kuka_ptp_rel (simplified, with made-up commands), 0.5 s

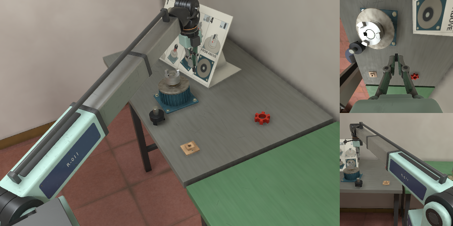R joints 64 98 228 190 0 -98 -61, 434 -780 182, 0 -1 -100, -5 -100 1, 8. Torso joints 663. Base. Camera -673 -97 975, 70 -35 -62, -53 -84 -13

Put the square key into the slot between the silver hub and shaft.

PTP_REL {A1 -4.93, A2 -0.03, A3 -14.6, A4 -13.9, A5 0.32, A6 -0.01, A7 8.89}
GRIP(0.0)
